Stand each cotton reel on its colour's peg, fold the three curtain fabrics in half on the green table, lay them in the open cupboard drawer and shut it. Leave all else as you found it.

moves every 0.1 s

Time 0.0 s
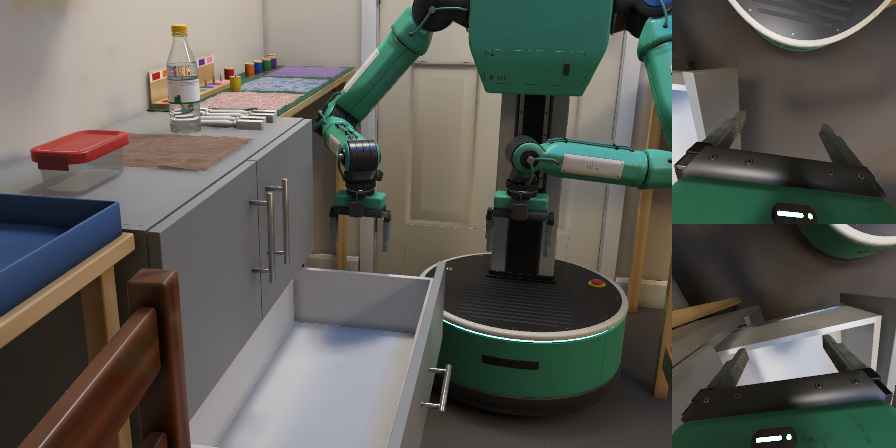C518 R517653666500600500597500474110e501598758 L602646642500600500597500474110e694600649

R501499500 L501499500
Re509507500
Re522517501
Re532523501
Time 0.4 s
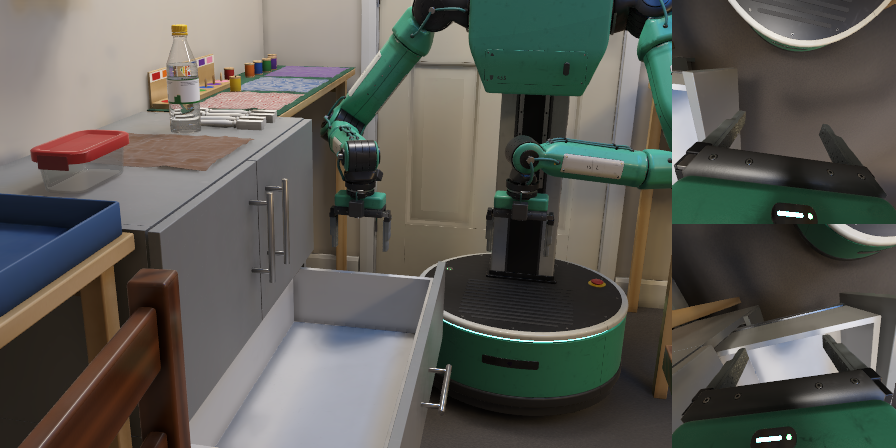C518 R517653666501600500597499474110e506602759 L602646642500600500597500474110e694600649

Re536524499
Re537522497
Re537520495
Re537519493
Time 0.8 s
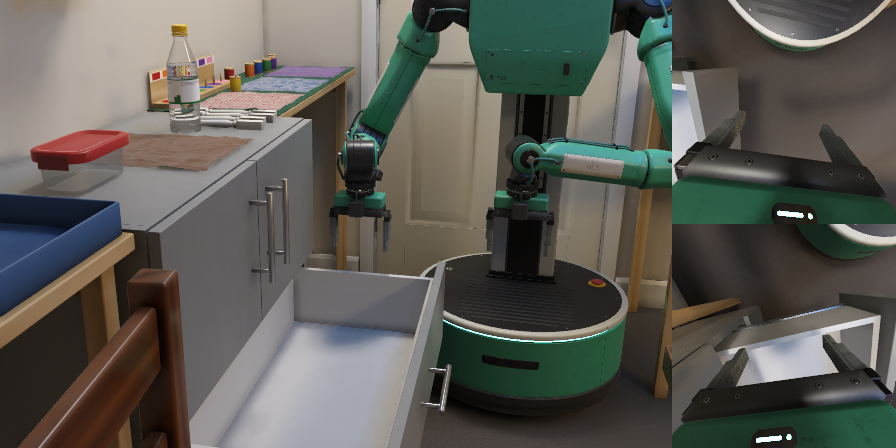C518 R517653666501600500597499474110e521611759 L602646642500600500597500474110e694600649

Re537517491
Re527512493
hold
R500499501
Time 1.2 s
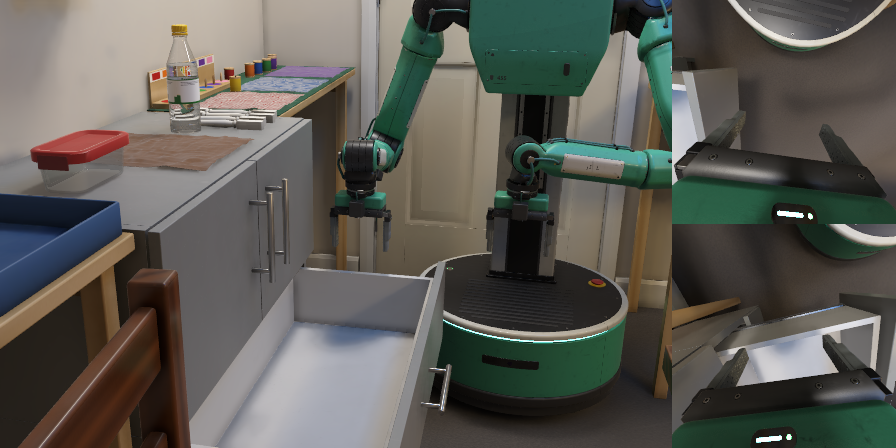C518 R517653666501600500597499474110e532616756 L602646642500600500597500474110e694600649

hold
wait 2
R500498500 L500498501
R500494500e501495499 L500495501e500495500
R501489500e501490499 L500490500e500490500
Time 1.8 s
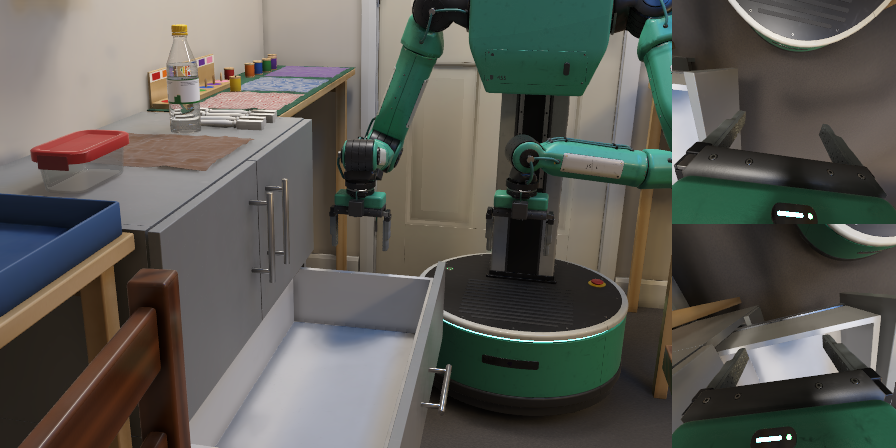C518 R517652666500600500597500474110e532615756 L601645642500600500597500474110e694599649

R501485500e501486499 L501486500e500485500
R501482501e500482500 L501482501e500482500
R500478501e500479499 L501478501e500479500
R500475501e499478499 L501475500e500478499
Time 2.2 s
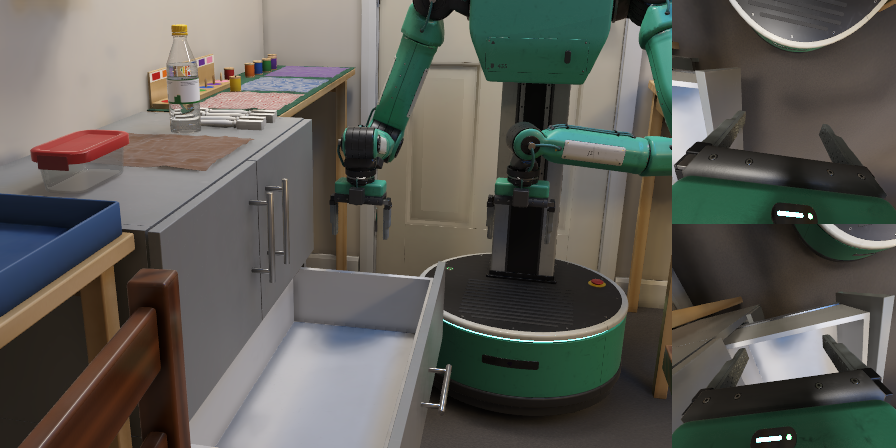C518 R517644666500600500597500474110e532608757 L602637642500600500597500474110e694592649

R501473500e499479498 L501473500e499478499
R501476500e499479498 L500475500e499479499
R501477500e499479499 L500477501e499479500
R500478501e500479499 L501478501e500479500
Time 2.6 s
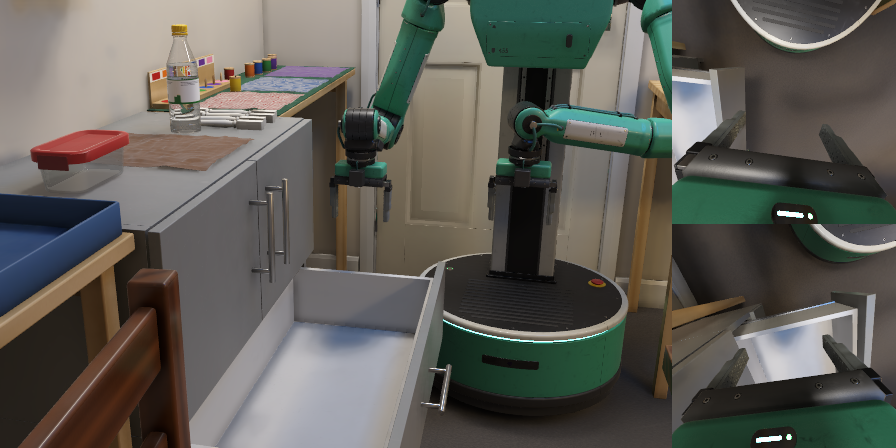C518 R517634666500600500597500474110e532599756 L602627642500600500597500474110e694582649

R500479501e500479499 L501480501e500479500
R501479501e500479499 L501480500e500479500
R501478500e500479499 L500478500e500479500
R501478500e500479499 L500479501e500479500
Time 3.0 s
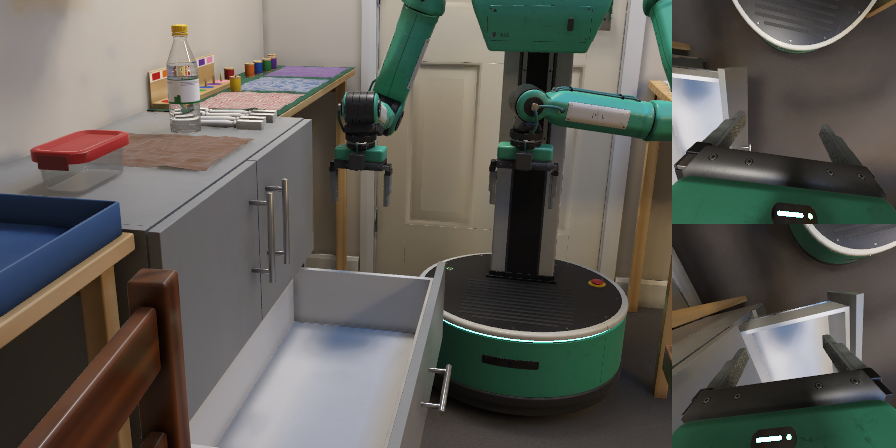C518 R517625666500600500597500474110e532590756 L602618642500600500597500474110e694573649

R500478500e500479499 L501479501e500479500
R500479501e500479499 L501479500e500479500
R501478501e500479499 L501478500e500479500
R501479501e500479499 L500479501e500479500
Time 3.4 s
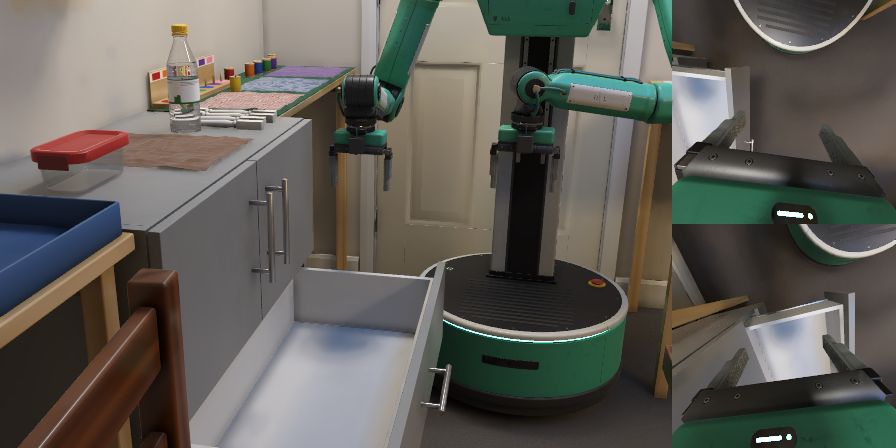C518 R517615666500600500597500474110e532580756 L602609642500600500597500474110e694564649

R501478500e500479499 L501478501e500479499
R501477500e499479499 L501477500e500479499
R501478500e500479499 L501479500e500479500
R500479501e500479499 L500479501e500479500
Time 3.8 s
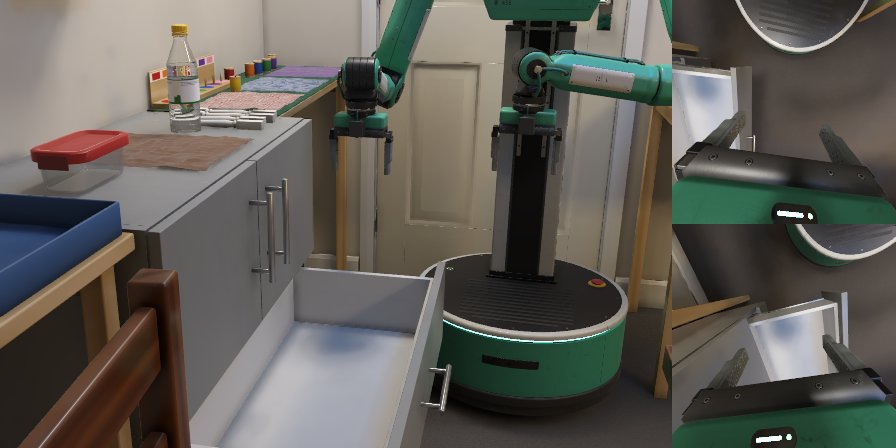C518 R517606666500600500597500474110e532571756 L602599642500600500597500474110e694555649

R500479501e500479499 L500479501e500479500
R501478501e500479499 L501477501e500479500
R501477500e500479499 L501477500e500479500
R501477500e500479499 L501478500e500479499
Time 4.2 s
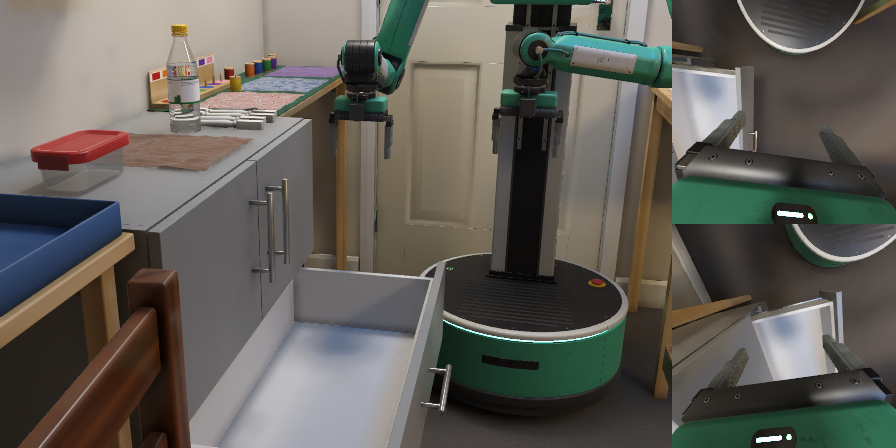C518 R517597666500600500597500474110e532562756 L602590642500600500597500474110e694546649

R500479501e500479499 L501480501e500479500
R500479501e500479499 L501479501e500479500
R501478501e500479499 L501479501e500479500
R501480500e500479499 L501480500e500479500
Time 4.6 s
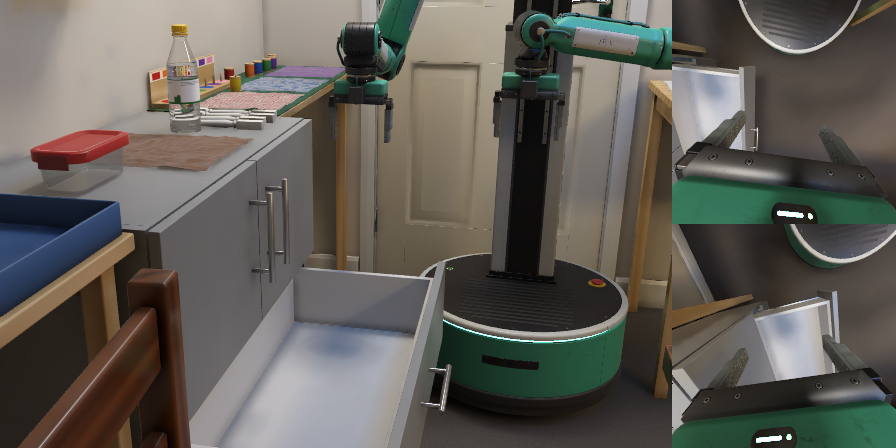C518 R517588666500600500597500474110e532553756 L602581642500600500597500474110e694537649

R501484500e501479500 L501484500e500480501
R501488501e501484500 L500488501e500485501
R501492501e500492499 L500493501e500492500
hold
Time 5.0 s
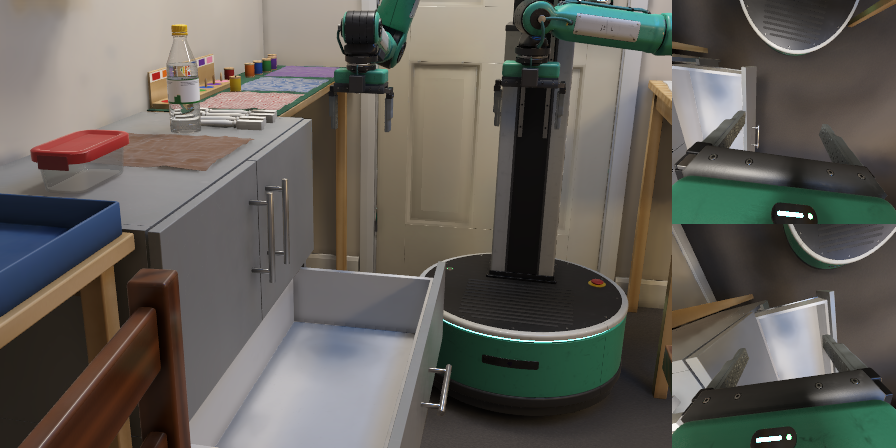C518 R517583666500600500597500474110e533546757 L601576642500600500597500474110e694530649

L501498500
hold
hold
R502494498498500501496 L502495499498500501496
R504490494496500502487 L504492496496500501487
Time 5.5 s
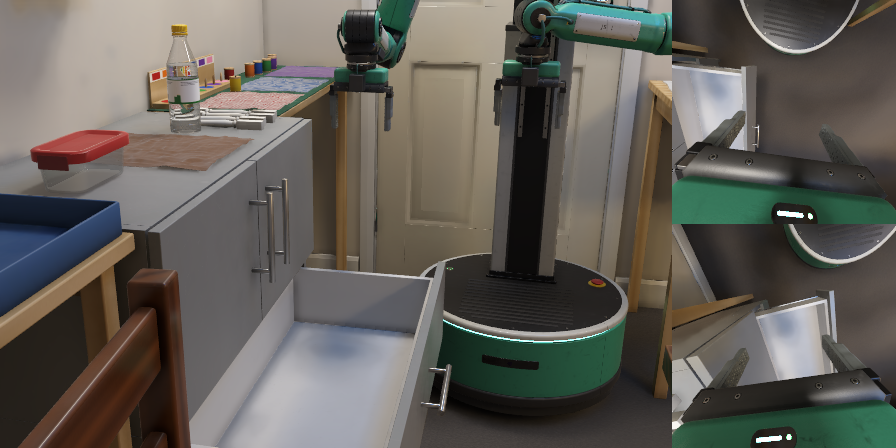C518 R517582666500600499597500474106e533546757 L602576641499600499597500474109e695530649

R506485491494500502500 L506488493494500502500
R507480488492500502487 L508484491492500503487
R508475484490500503500 L509480489490500503500
R509472481488500504488 L510478488489500503488
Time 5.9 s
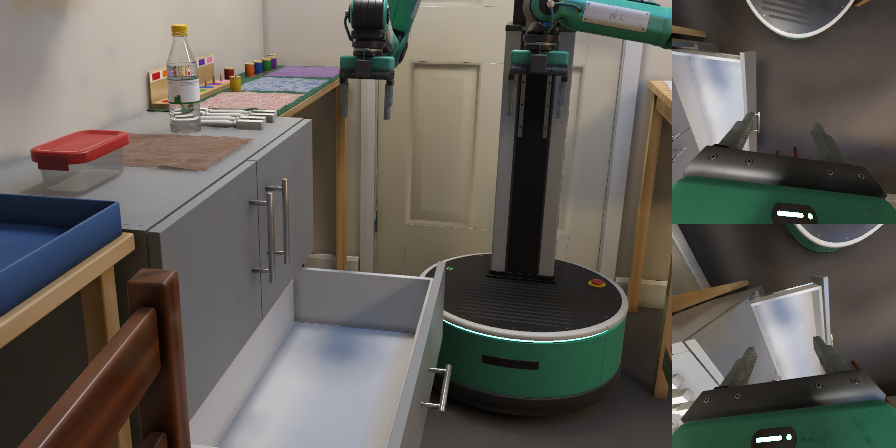C518 R520574661497599487597500474084e534547756 L605569637496599487597500474084e699528647

R509470481488500504500 L510477487488500504500
R509470481488500504487 L511477487488500504487
R509470480488500504500 L511476487488500503500
R510470481488500503492 L510476487488500503492e513489492
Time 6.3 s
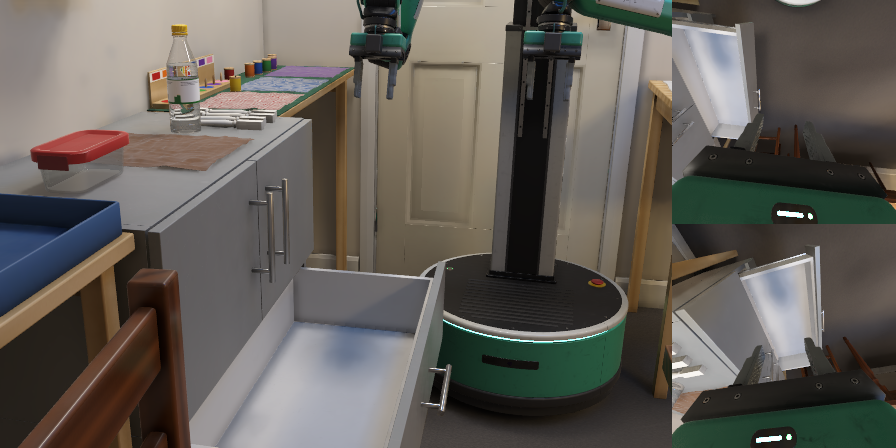C518 R524562652491595470596501474059e536548754 L609559632491595469596500474059e706525645

R509473483489500503500 L509479488489500503500e512489493
R507478487491500503495 L508483490491500503495e510492495
R505483490493499502500 L506486493493500502500
R504487493495500502500 L504490496495500501500
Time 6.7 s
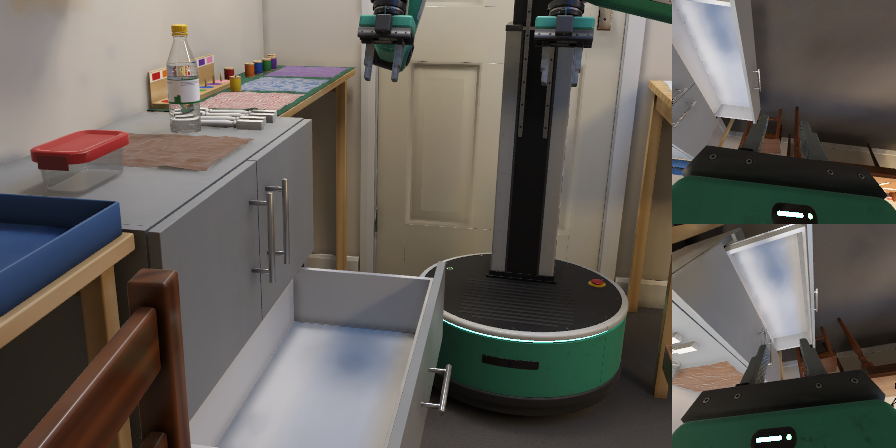C518 R527552646488590457597500474046e537548751 L613552627488589457596500474046e710521643

R502493496497500501500 L502495498
L501498500
R500499501
hold
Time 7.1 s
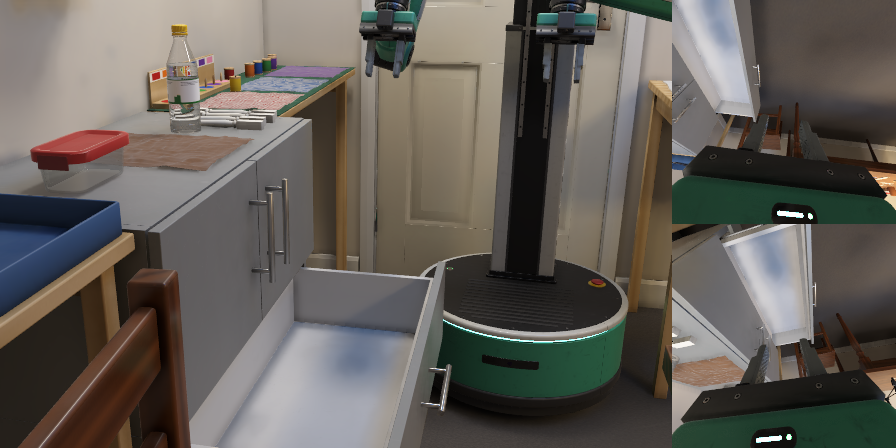C518 R527551645487588455597500474046e537548750 L613551626488588455596500474046e711521643

hold
hold
R501499501
R501498502 L501499502
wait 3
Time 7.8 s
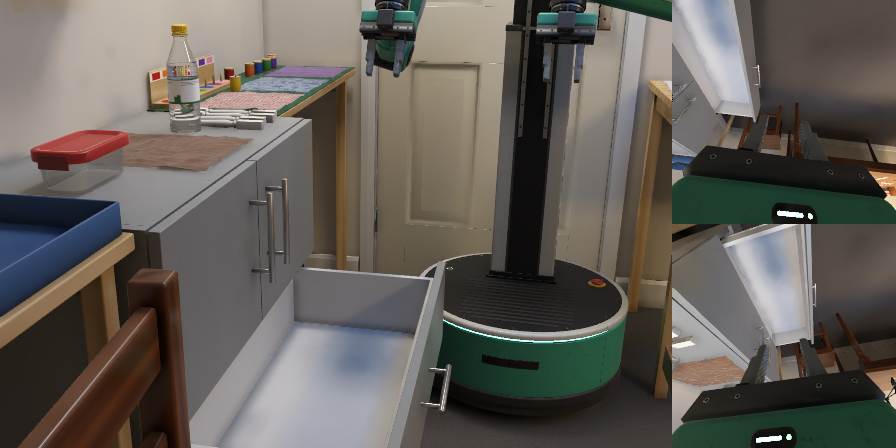C518 R527550645487588455597500474046e537548751 L613551627488588455596500474046e711521643

B500500498
B500500494
B500500487
B500500479
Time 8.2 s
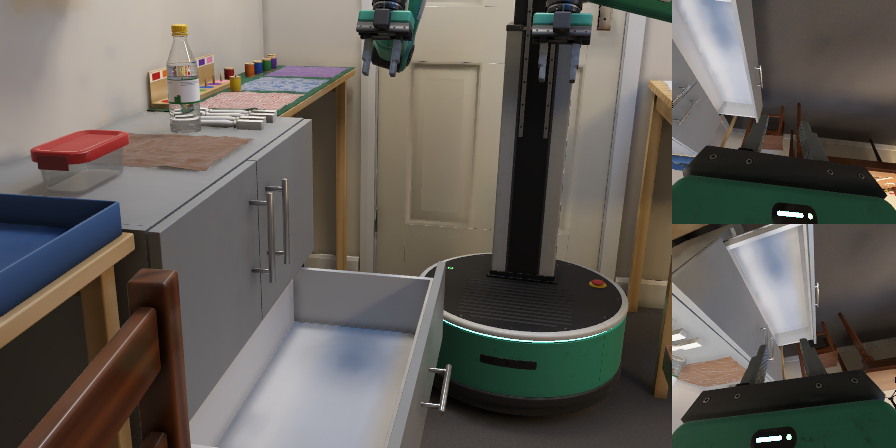C518 R525550648486588455596500471046e538548752 L610551627486588455596500471046e709521641

B500500472
B500500466
B500500460
B500500453
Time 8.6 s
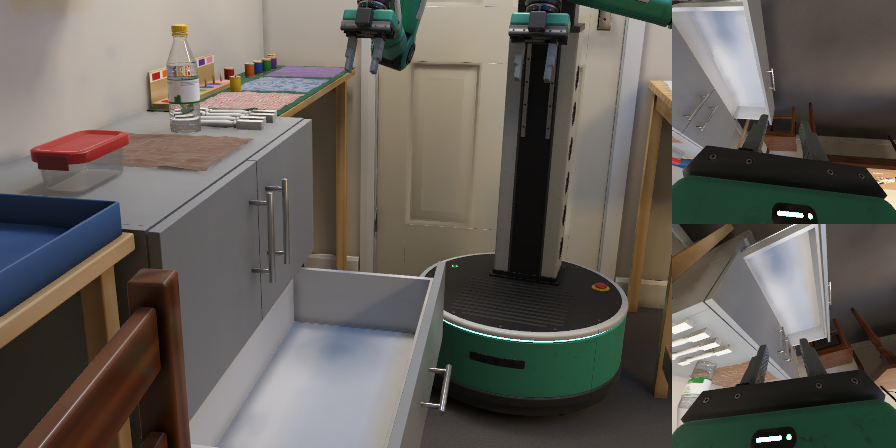C518 R515550660481588457592500461046e539548762 L597551630482588457592500461046e698521634

B500500447
B500500442
B500500437
B500500432
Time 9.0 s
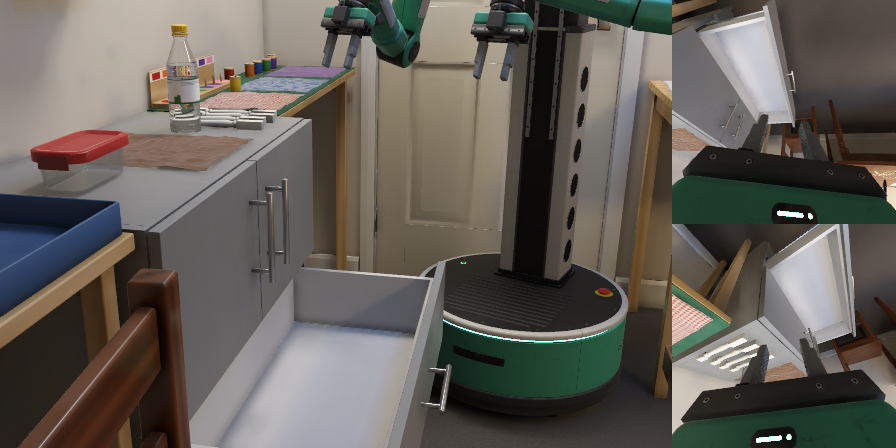C518 R501550682474588461583500445046e543548777 L577551638474588461583500445046e678521624

B500500428
B500500425
B500500422
B500500419
